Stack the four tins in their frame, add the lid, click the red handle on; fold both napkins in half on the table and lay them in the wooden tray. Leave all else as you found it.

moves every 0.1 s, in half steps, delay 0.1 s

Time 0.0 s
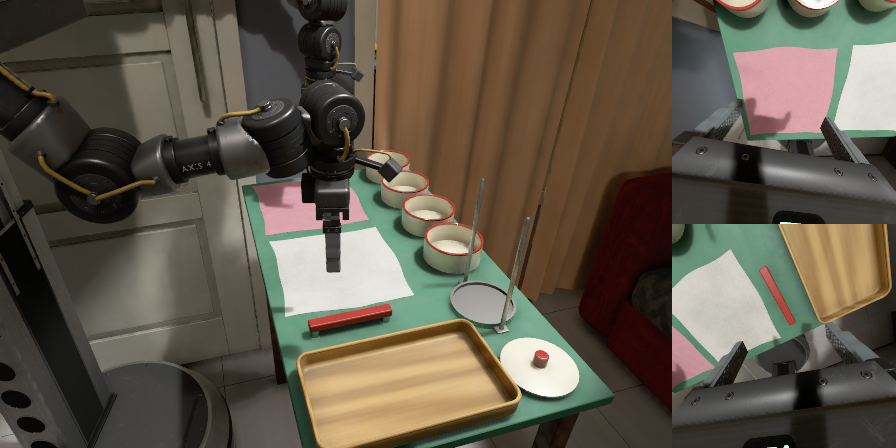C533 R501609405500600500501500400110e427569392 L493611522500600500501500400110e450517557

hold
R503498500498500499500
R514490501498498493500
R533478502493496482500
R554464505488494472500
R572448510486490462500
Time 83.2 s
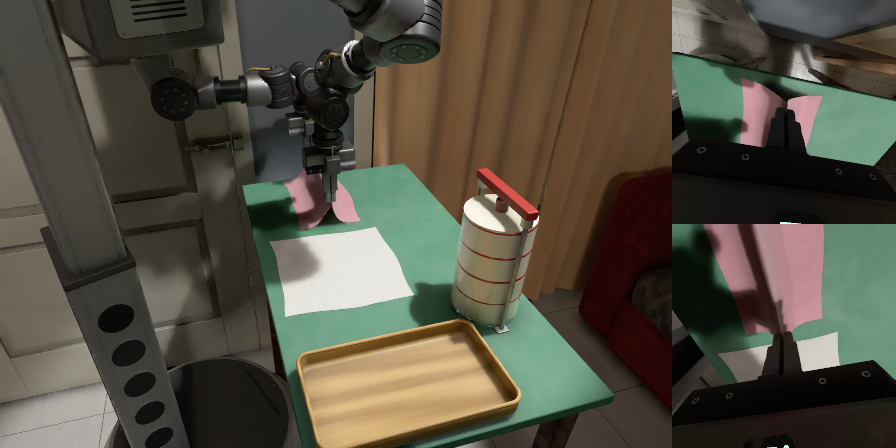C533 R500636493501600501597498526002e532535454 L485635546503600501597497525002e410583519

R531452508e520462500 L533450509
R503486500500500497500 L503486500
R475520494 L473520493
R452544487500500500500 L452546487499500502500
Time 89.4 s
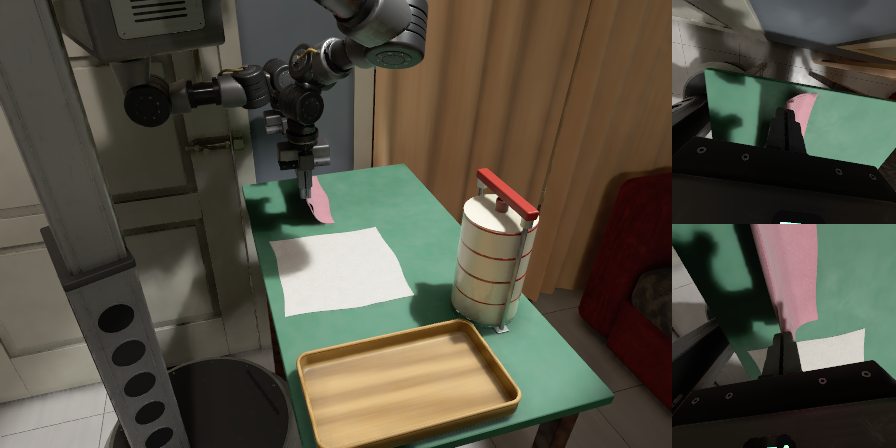C533 R484633493500600500597500523002e527538458 L472632545507600505597492523002e395586518

R529392531e526402532 L529392531509500487500
R526404526e522398531 L527402527509500487500
R521422523e514406528 L521420523507500490500
R514448515e507436518 L512448514505500494500
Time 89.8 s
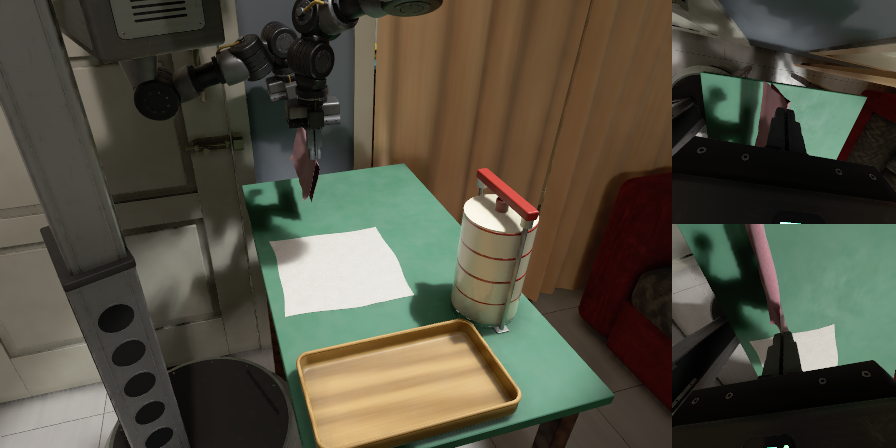C533 R490612499500600500597500523002e533520464 L477612551516598512596482522002e398584525

L505476506
R502494501
hold
hold
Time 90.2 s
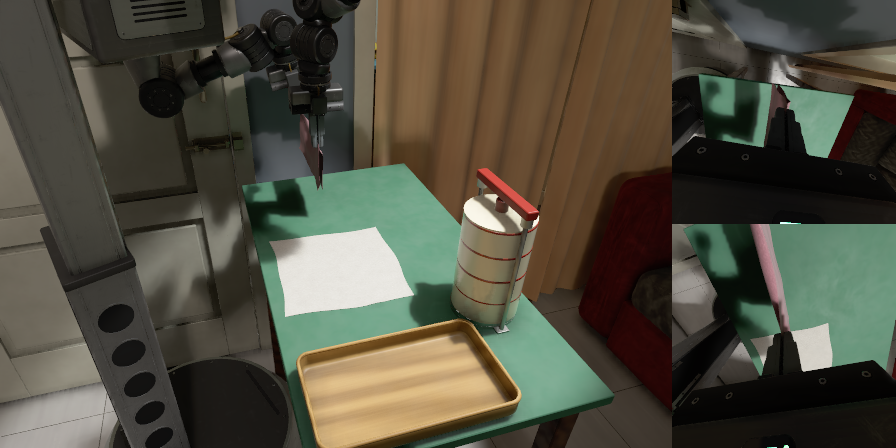C533 R491607500500600500597500523002e534511466 L478607552517598513596480522002e400584528

hold
hold
hold
hold
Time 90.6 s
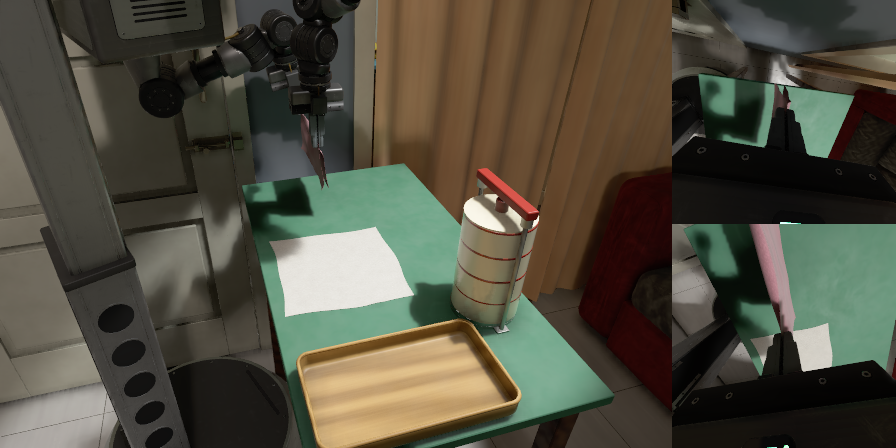C533 R491607500500600500597500523002e534511466 L478607552517598513596480522002e400584528

hold
hold
hold
B500500499
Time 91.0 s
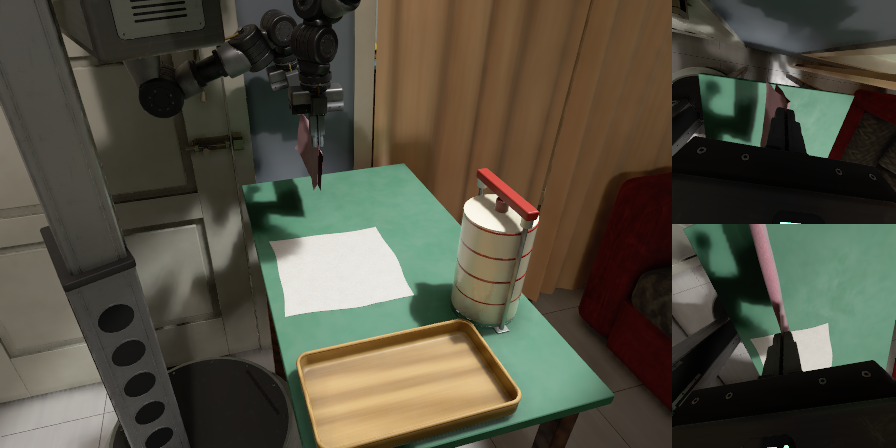C533 R491607500500600500597500523002e534511466 L478607552517598513596480522002e400584528

B500500494
B500500485
B500500476
R502500497 L504500498 B500500468
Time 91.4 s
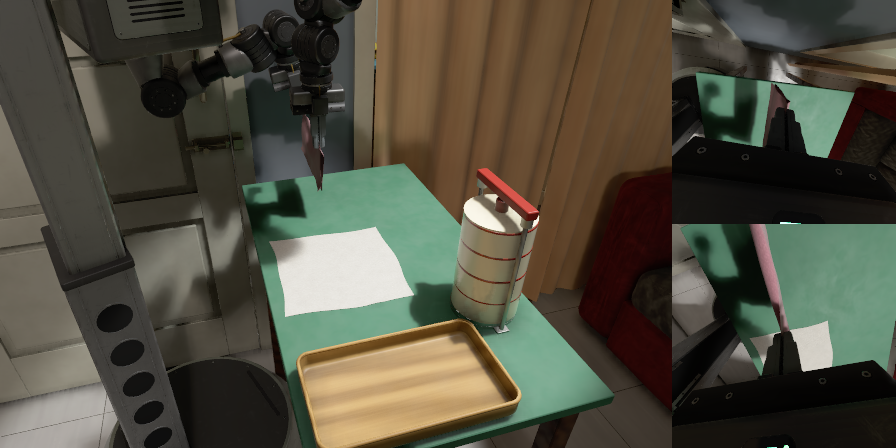C533 R492607498500600500598500521002e534511464 L481607551518598513596480519002e401584528

B500500460
B500500452
B500500445
R500500497 L500498497 B500500439
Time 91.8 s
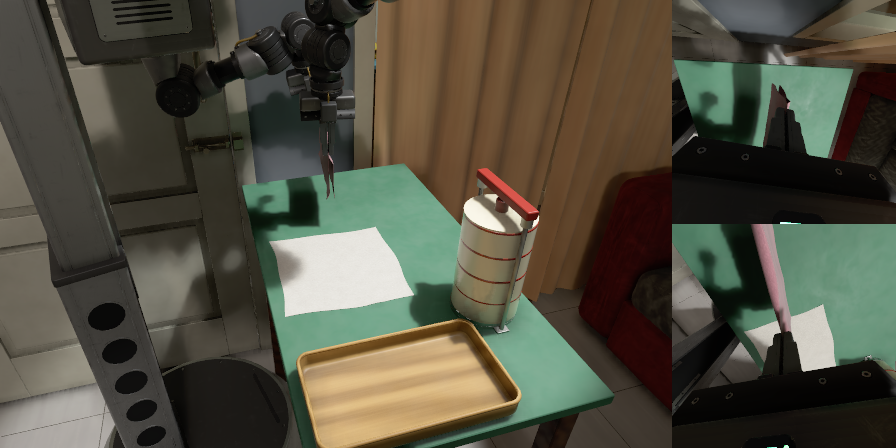C533 R498607488500600500600500509002e535511451 L493607541519598510598480508002e410584528

R500500497500502500500 B500500433
B500500429
L501500498 B500500424
B500500419
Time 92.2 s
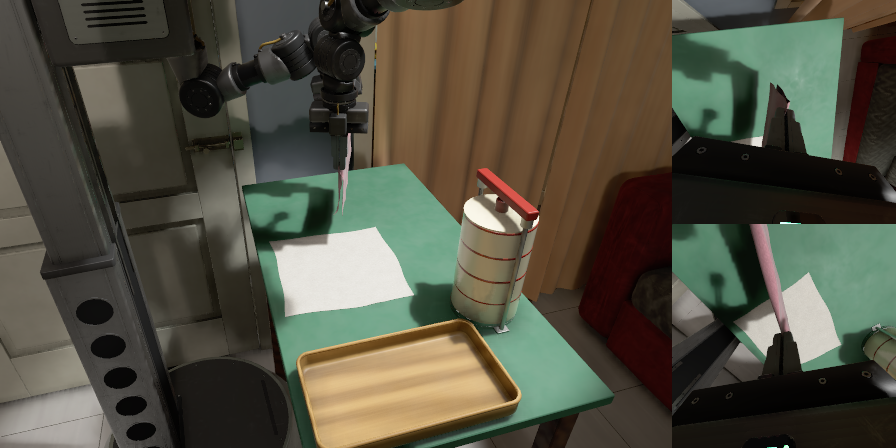C533 R504607470500600500599500489002e534512427 L510607523521598507597480489002e425584527

B500500416
B500500414
B500500412
B500500411
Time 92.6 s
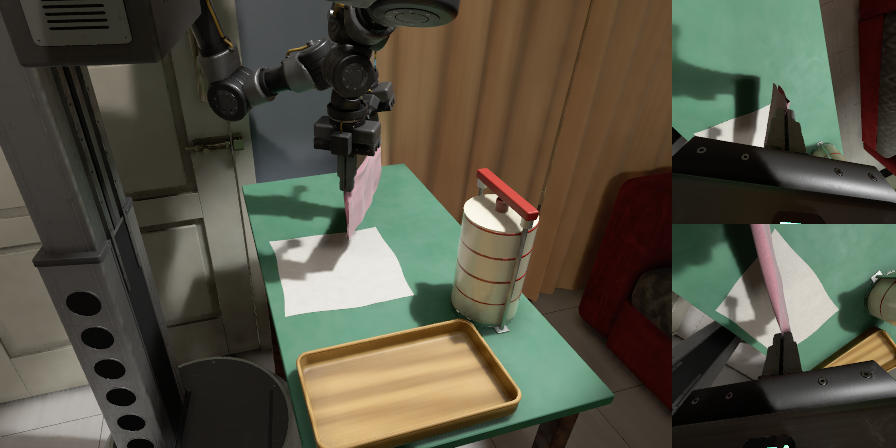C533 R507607447500600500594500465002e526512399 L525607497522598501592480466002e444584521

B500500413
B500500413
B500500415
B500500417
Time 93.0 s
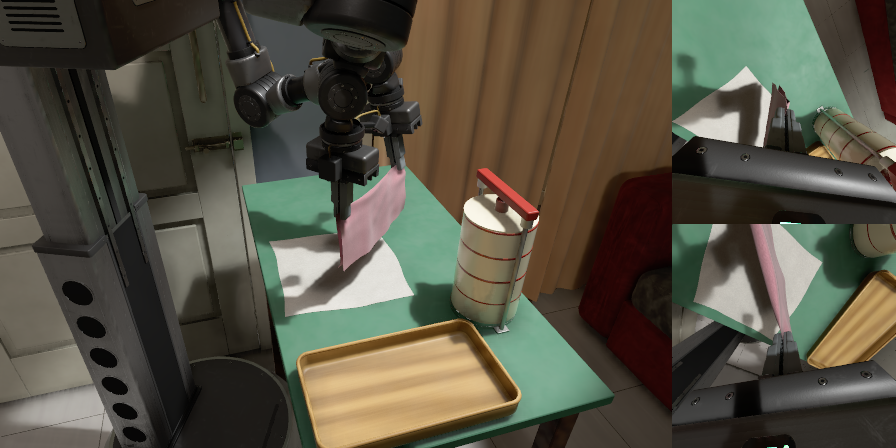C533 R504607423500600500582500443002e510512372 L534607467521598496581480444002e461584511

B500500421
B500500426
B500500430
B500500436
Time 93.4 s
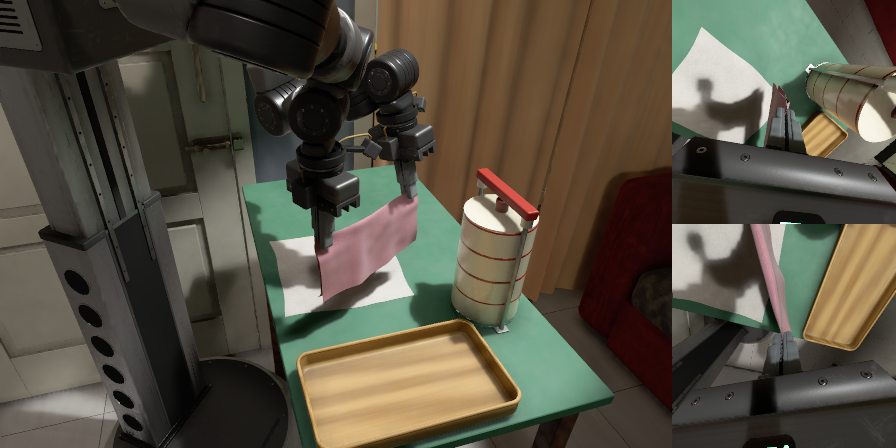C533 R496607403500600501568501426002e490512351 L536607439520598492566480428002e474584497

B500500442
B500500449
L500500503 B500500456
B500500465
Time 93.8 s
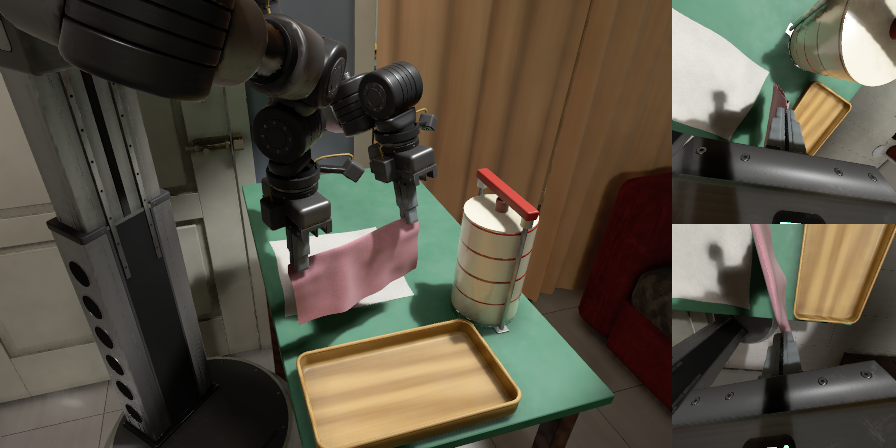C533 R488607389500600501555500417002e473512339 L533607419518598488554480418002e482584486

B500500473
B500500481
R500500503 L500500503 B500500489
hold
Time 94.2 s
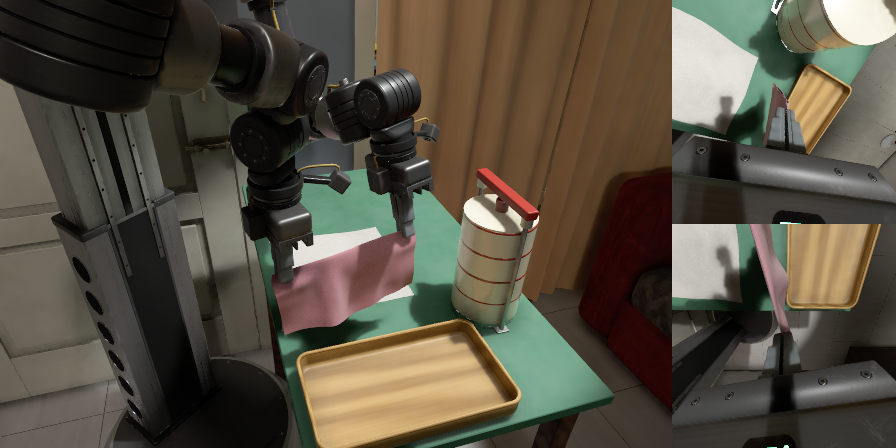C533 R484607384500600501549500413002e463512334 L530607411517598487548480414002e485584480

R502500501
hold
hold
hold
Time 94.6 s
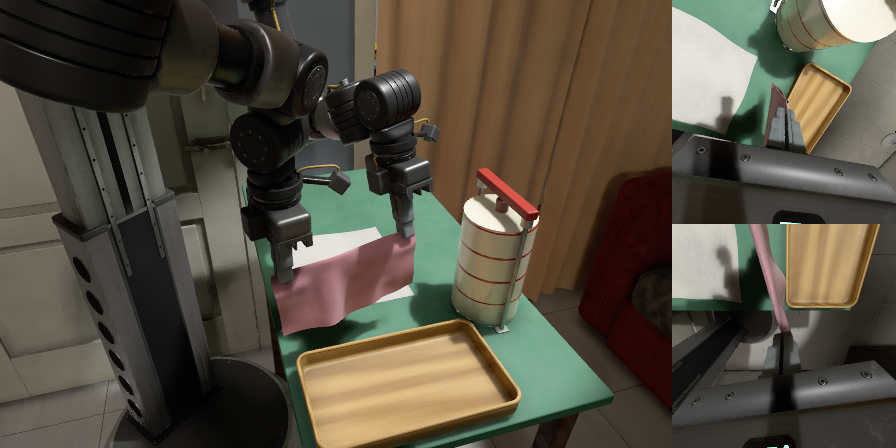C533 R484607384500600500549500413002e463512334 L530607411517598487547480414002e485584479

hold
hold
hold
hold
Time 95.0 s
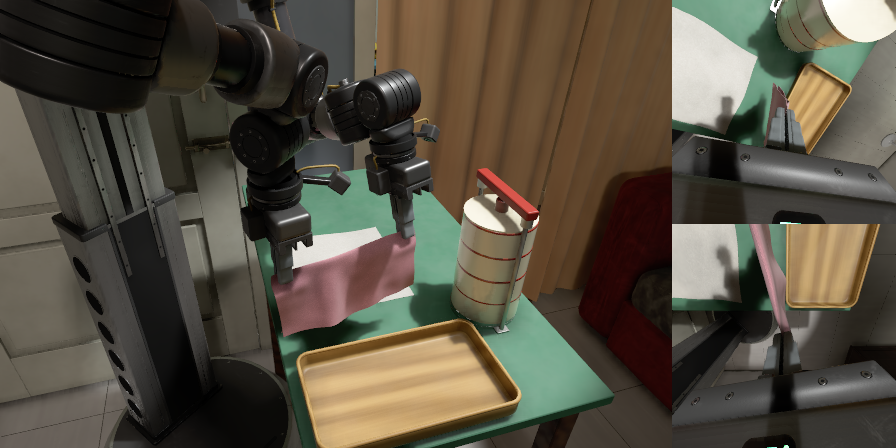C533 R484607384500600500549500413002e463512334 L530607411517598487547480414002e485584479

hold
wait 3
R513500489500506500500 L517500480501506498500
R527500477500512500500 L537500456501512498500
R542500464500520500500 L558500428504520498500
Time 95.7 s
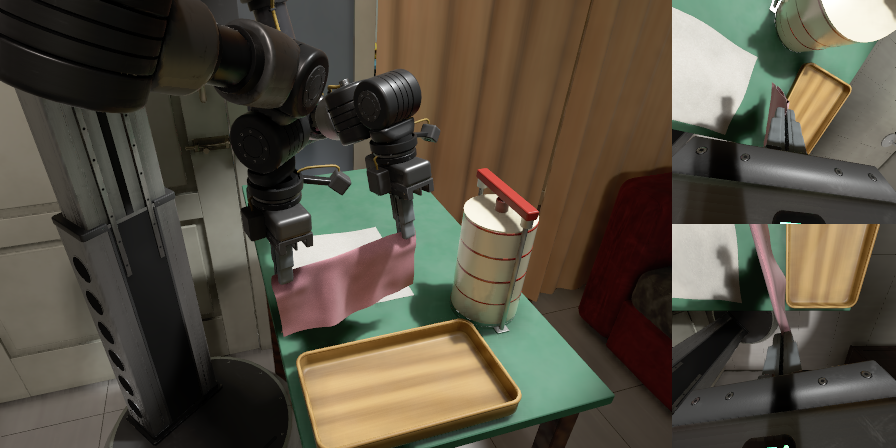C533 R484607384500600500548500412002e463512334 L531607410518598487546480414002e486584478

R551502453500522500500 L567502415504522498500
R555502446500522500500 L571504406505522496500
R551504441498520499500 L567506405502520497500
R542508432497516498500 L555506404502516497500
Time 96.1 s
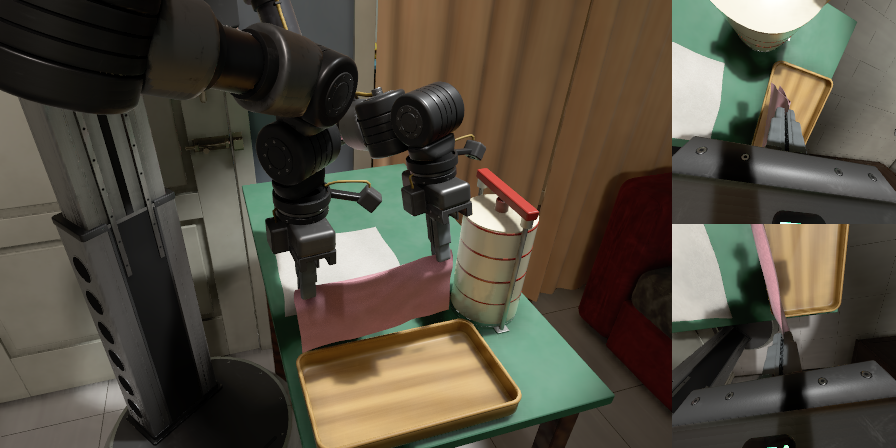C533 R494608375499600501535501406002e462511332 L544608394517598488534483407002e493578461

R535512422497510498500e492492484 L542510405501510498500
R532516409496504499500 L535514402
R527520408494502498500 L529522407
R520536428492500497500 L522534427500500500500
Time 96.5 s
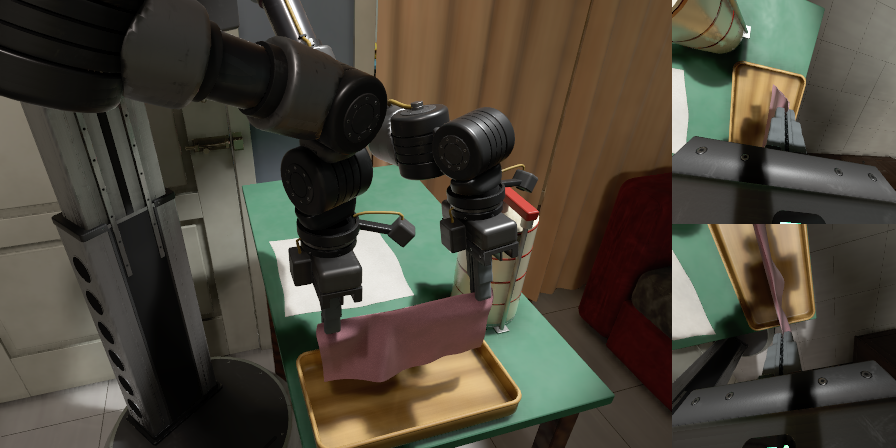C533 R502610360500600498528498404002e460510329 L553610375516598488526484405002e500568444

R512552457490500497500 L512550457500500503500
R503562490488500496500 L504562488
R497564515486500495500 L498566513498500499500
R491564536485500494500 L491564536495500494500
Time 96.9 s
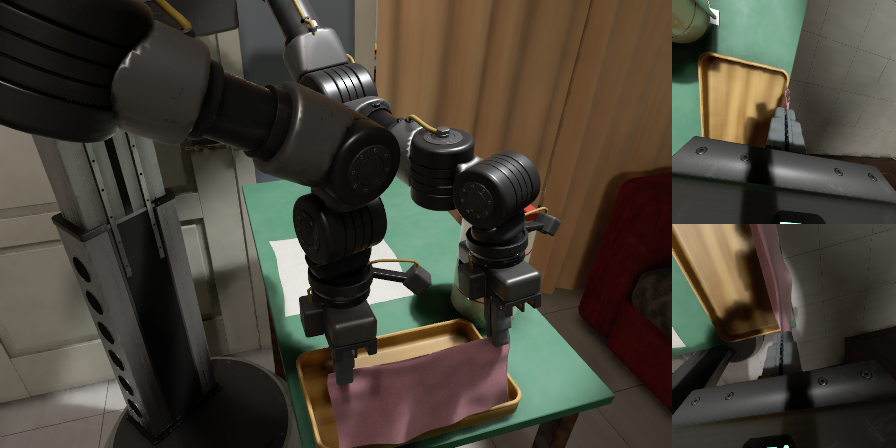C533 R505619349502600493527492404002e460515330 L556619364515598489526485405002e503559433

R486562549485500497500 L486562549493500490500
R481560556485500497500 L484562555494500488500
R483560557486500495500e514546562 L486562557494500488500
R484560555488500496500 L486560557491500489500
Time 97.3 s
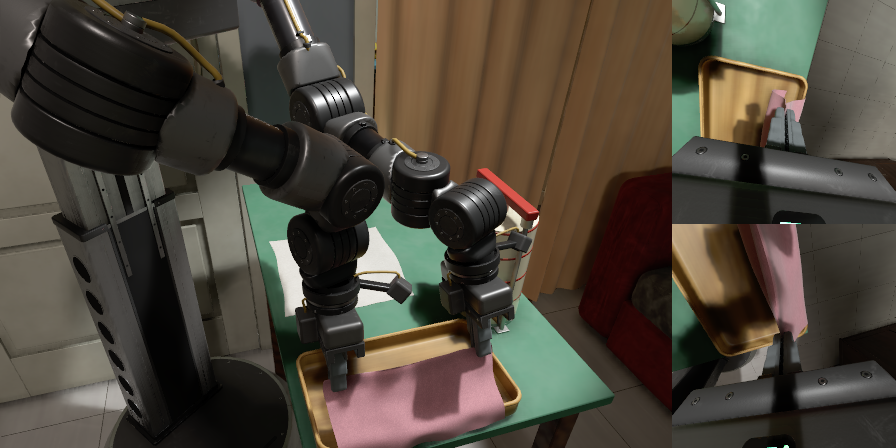C533 R502632358505598483527482405002e462526340 L554632372520597485525480405002e498568443

R485556554488500496500e503554564 L485558554491500489500
R486548547490500497500e494558552 L486550547493500490500
R487536538491500496500e492546541 L488536536494500491500
R489528529492500497500e491538536 L492528531495500494500
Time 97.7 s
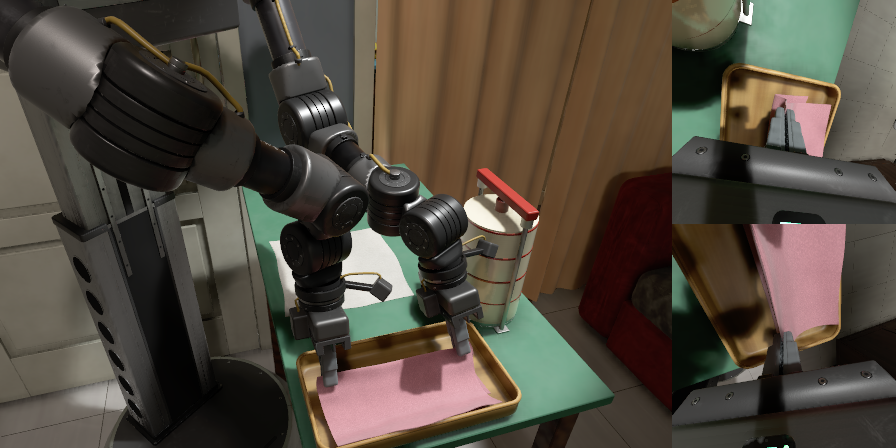C533 R500643368507596475526474407002e462536352 L551643383527594480523473407002e491576455

R493524527494500498500e489534532 L493522527495500494500
R494514518e492524521 L495514516
Re497510508
hold
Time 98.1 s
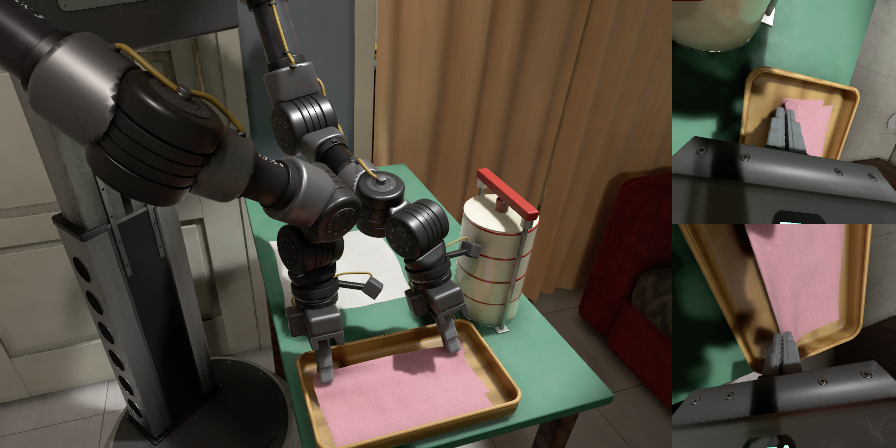C533 R498648374508595471526470408002e461543358 L549648388531592477522469407002e487580462

hold
hold
R500500500
R499500502500500500516 L500500503500500500516
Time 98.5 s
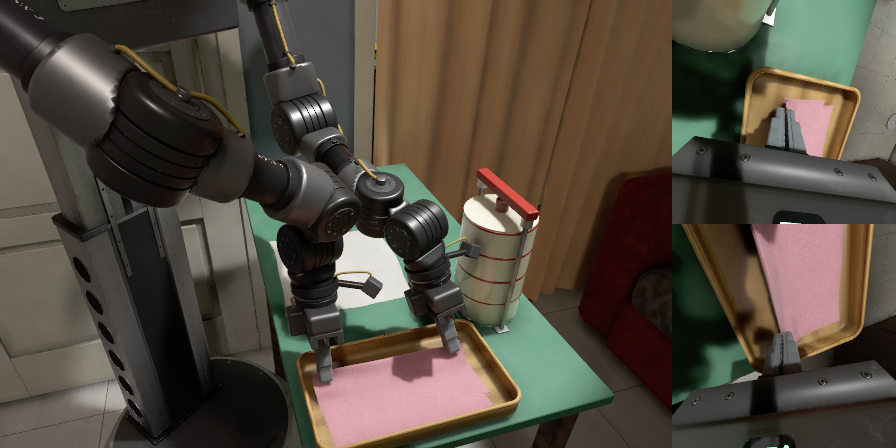C533 R498648374508595471526470408002e461543358 L549648388531592477522469407002e487580462

R498500503 L499500504
R498498506 L498498506
R496490509 L497490510502500501500
R497480515503500502500 L497482515505500504500
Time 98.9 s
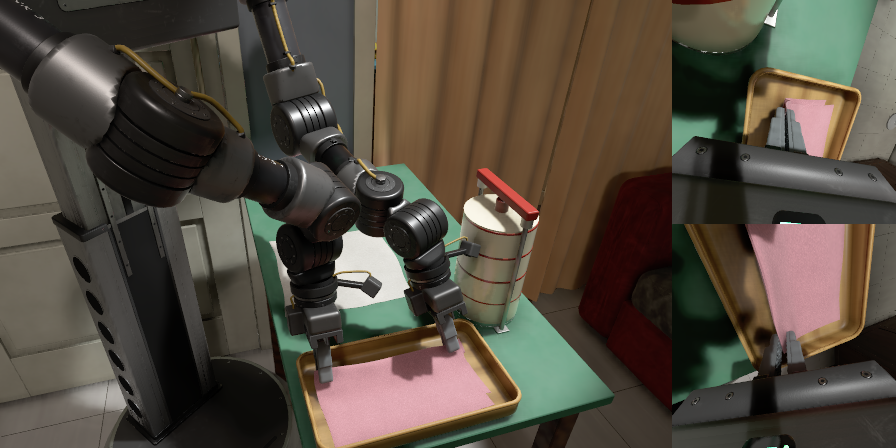C533 R498648374508595471526470408016e461543358 L549648389531592477522469407002e487580462

R497468515508500503500 L495468516507500508500
R497458515512498504528 L494458515508498513533
R496454509516492505500 L487454518511494518500
R494456505520486507500 L475456524513486522500
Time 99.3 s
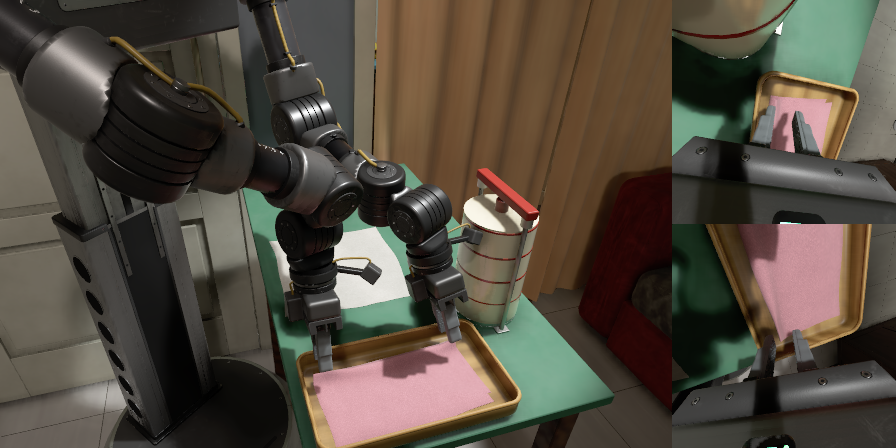C533 R497642377507597475527474407032e461540355 L549642392527594481524474407032e487580463

R490472503516476509500 L460472535510476520500
R491490506510468507500 L447492548505466514500
R489502509505462506500 L440504558503462510500
R489504509504462505500 L439504560501462508500
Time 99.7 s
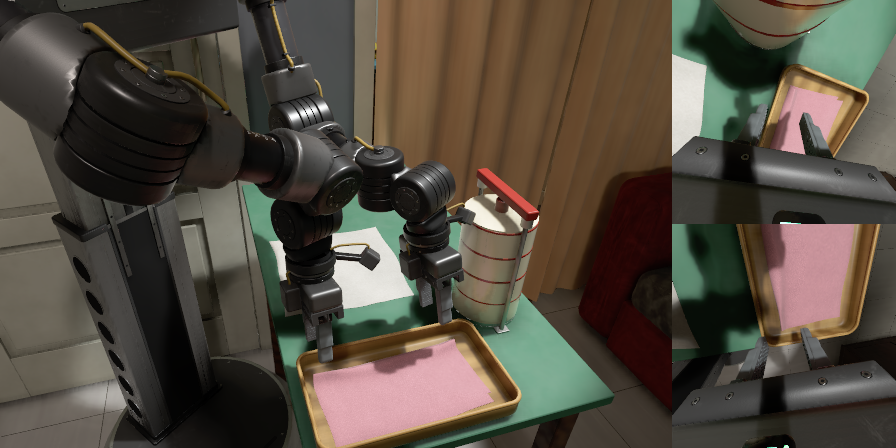C533 R495636378505599486542485410046e461535347 L541636398516598490541484410046e485581465

R489504509505462504500e501490491 L439504557501462508500
R488506506505462504500e501488491 L438506554501462508500
R489506505505464504500 L441506553501462508500
R488504506505464506500 L441506553501464508500
